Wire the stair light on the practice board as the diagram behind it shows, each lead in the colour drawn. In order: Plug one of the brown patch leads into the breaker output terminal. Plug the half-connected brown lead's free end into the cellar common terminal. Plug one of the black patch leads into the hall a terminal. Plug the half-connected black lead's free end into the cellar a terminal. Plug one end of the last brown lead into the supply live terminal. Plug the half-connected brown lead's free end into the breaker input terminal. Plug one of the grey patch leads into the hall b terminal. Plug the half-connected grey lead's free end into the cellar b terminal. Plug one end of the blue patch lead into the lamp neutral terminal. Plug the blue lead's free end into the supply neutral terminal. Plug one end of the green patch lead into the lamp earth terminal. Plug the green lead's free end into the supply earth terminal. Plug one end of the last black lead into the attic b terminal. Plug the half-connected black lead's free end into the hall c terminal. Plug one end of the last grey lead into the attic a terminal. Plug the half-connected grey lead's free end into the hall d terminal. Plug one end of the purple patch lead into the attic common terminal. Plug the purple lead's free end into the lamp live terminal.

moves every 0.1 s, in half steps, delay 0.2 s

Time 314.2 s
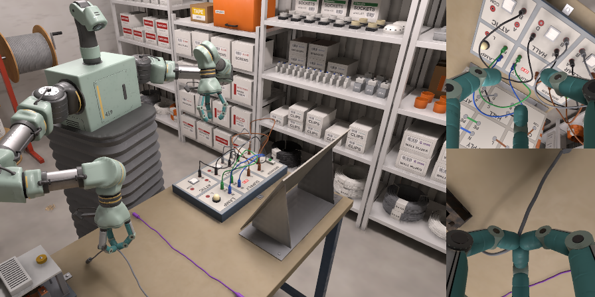C530 R424682420498598479532521593000t500491634i506503634m494504634e358615410 L490640547508596472472529592050t500533646i528484646m471484646e500621621

R570380418465420514500 L490502450496526500500
R576390412463420514500 L487502435496532502500
R580396406463422512500 L486502427494538502500
R583404402463422514500 L486502425494540500500
R585410398465420514500 L486502427492540500500
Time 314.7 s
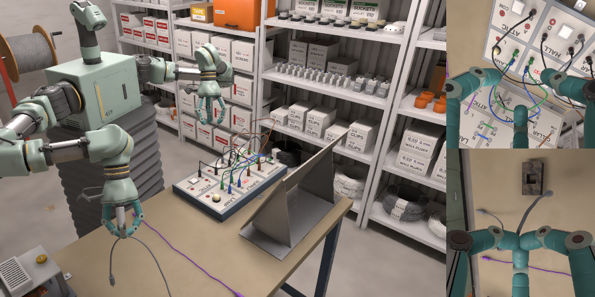C530 R439654402510588454471546584000t500491634i506503634m494504634e365600410 L488641539503595469485531594050t500533646i528484646m471484646e501622614

R587420394465420514500 L484504427494540500500
R591430389465420512500 L484504427492540500500
R595442385464420510500 L486504427492540500500
R597452385464420510500 L486502427492540500500
R589460394466428510500 L486502427494538500500
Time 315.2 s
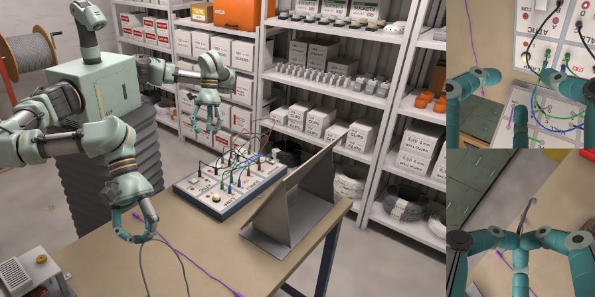C530 R460634377533577445426557536000t500491634i506503634m494503634e370594411 L485642521492593466515535592050t500533646i528484646m471484646e503624599

R578464408470438507500 L486502427494538500500
R551462439480458505500 L486502427492538502500
R528458469488476501500 L486502427492540502500
R510454494 L486502429492538500500
R502446502 L487502435494534500500
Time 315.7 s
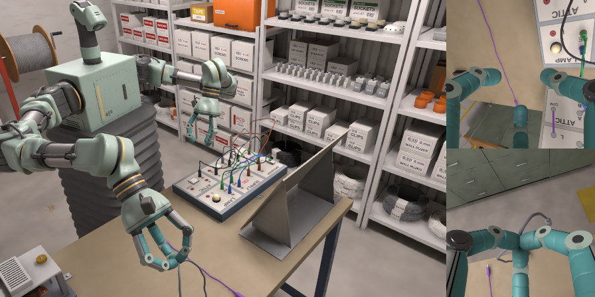C530 R479625354554568451417553481000t500491634i506503634m494503634e383595414 L482643503480592466542540582050t500533646i528484646m471484646e502623585

R496430508 L489500448494526500500
R499412512498498500500 L492500464496520500500
R499394524496496500500 L495500484
R500382538496492502500
R497376552494490502500 L498498504
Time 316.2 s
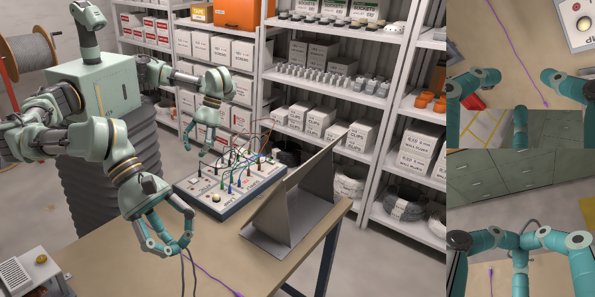C530 R481612353557567452418553477000t500491634i506503634m494503634e387589416 L479644489470590468560544567050t500533646i528484646m471484646e500621572

R495376566494486502500
R494388580490482502500
R493402592490478504500
R493432608488474505500e470462507
R494460620486470505500
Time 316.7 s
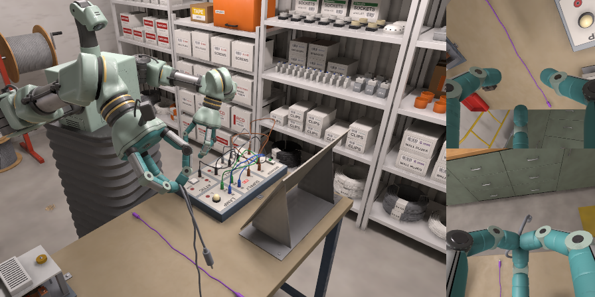C530 R481585364560566454420550467000t500491634i506503634m494503634e386575419 L479645488470590468561544566050t500533646i528484646m471484646e500621571

R495484638484466505500
R493492653482462507500
R494496662480460507500
R492496669480458507500
R492498673480456507500
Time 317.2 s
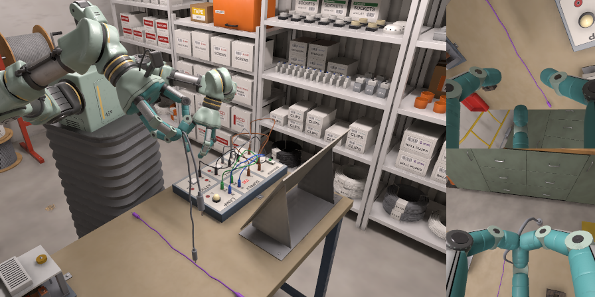C530 R480577392568563462429542443000t500491634i506503634m494503634e376570419 L479645488470590468561544566050t500533646i528484646m471484646e500621571

R493496675480456507500
R492496673480458509500
R492498669480458509500
R492498659482462507500
R493498647484464507500
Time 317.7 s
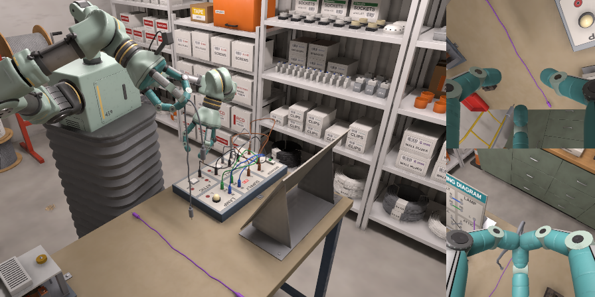C530 R479576430575562475450527417000t500491634i506503634m494503634e374566421 L479645488470590468561544566050t500533646i528484646m471484646e500621571

R492496631486468505500
R494496616488472505500e533470528
R493498600490476504500
R494498586490480504500
R495496568492484502500
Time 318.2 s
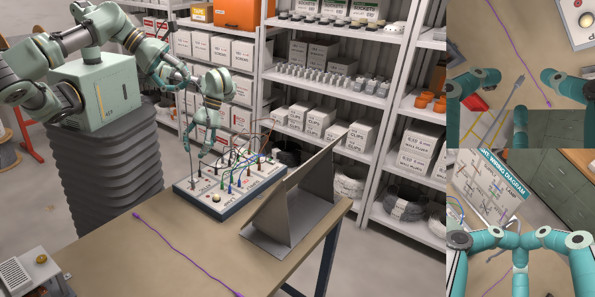C530 R477576463577563488474513404000t500491634i506503634m494503634e381559426 L479645488470590468561544566050t500533646i528484646m471484646e500621571

R497496554494488502500
R496498538498490500500
R495498524
R497498512500496500500
hold
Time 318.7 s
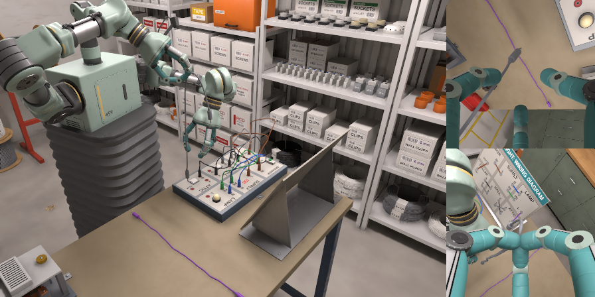C530 R477576478576564493485507401000t500491634i506503634m494503634e386554431 L479645488470590468561544566050t500533646i528484646m471484646e500621571

hold
hold
hold
hold
hold
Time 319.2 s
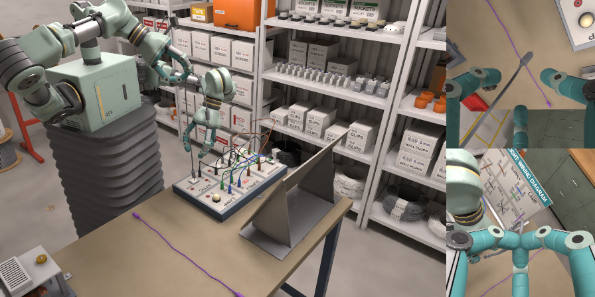C530 R476576479576564494487507401000t500491634i506503634m494503634e386554431 L479645488470590468561544566050t500533646i528484646m471484646e500621571

R496498504
hold
hold
hold
hold
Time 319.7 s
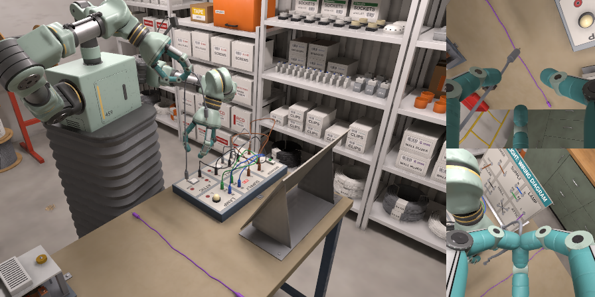C530 R476577479576564494487507401000t500491634i506503634m494503634e386554431 L479645488470590468561544566050t500533646i528484646m471484646e500621571

hold
hold
hold
hold
hold
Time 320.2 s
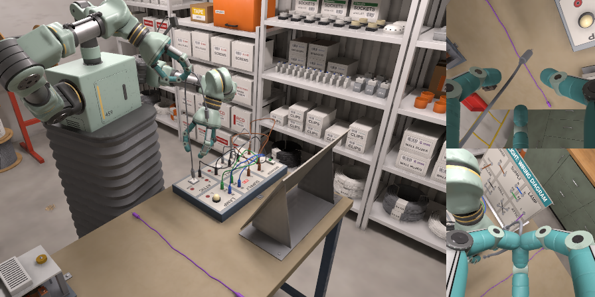C530 R476577479576564494487507401000t500491634i506503634m494503634e386554431 L479645488470590468561544566050t500533646i528484646m471484646e500621571

hold
hold
hold
hold
hold
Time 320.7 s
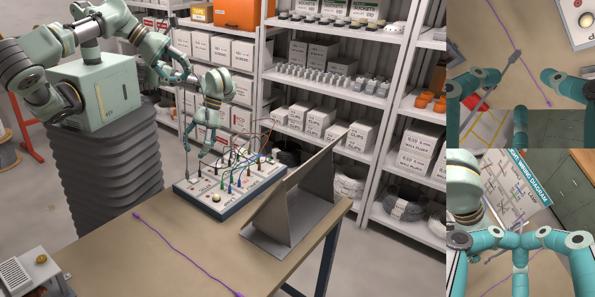C530 R476577479576564494487507401000t500491634i506503634m494503634e386554431 L479645488470590468561544566050t500533646i528484646m471484646e500621571

hold
hold
hold
hold
hold
